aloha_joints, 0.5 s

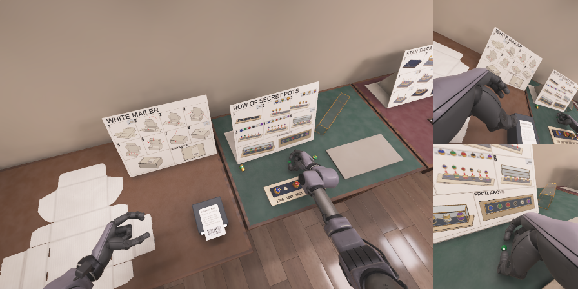R joints 4 24 65 31 -24 38, 505 -478 0, 34 38 -86, 75 -67 0, 11, tips 15 28 108, 23 65 110, 5 43 74, -11 40 66, -27 38 60. L joints -26 23 135 51 -52 52, 369 170 237, 8 -90 -43, -95 -20 23, 48, tips 15 -16 124, 23 -78 126, 5 -78 125, -11 -40 66, -27 -37 59. Torso joints 581. Base. Head -17 60. Camera 223 -20 877, 47 -15 -87, -30 -96 0
[-0.449, 0.399, 2.350, 0.895, -0.902, 0.905, 0.50, 0.015, -0.016, 0.124, 0.023, -0.078, 0.126, 0.005, -0.078, 0.125, -0.011, -0.040, 0.066, -0.027, -0.037, 0.059, 0.064, 0.426, 1.132, 0.548, -0.425, 0.655, 0.12, 0.015, 0.028, 0.108, 0.023, 0.065, 0.110, 0.005, 0.043, 0.074, -0.011, 0.040, 0.066, -0.027, 0.038, 0.060, 0.581, 0.000, 0.000, 0.000, -0.300, 1.050]

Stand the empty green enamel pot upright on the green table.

[-0.448, 0.398, 2.350, 0.895, -0.903, 0.905, 0.50, 0.015, -0.015, 0.124, 0.023, -0.079, 0.125, 0.005, -0.079, 0.125, -0.011, -0.040, 0.066, -0.027, -0.037, 0.059, -0.018, 0.493, 1.301, 0.507, -0.502, 0.784, 0.12, 0.015, 0.028, 0.108, 0.023, 0.065, 0.110, 0.005, 0.043, 0.074, -0.011, 0.040, 0.066, -0.027, 0.038, 0.059, 0.581, 0.000, 0.000, 0.000, -0.300, 1.051]
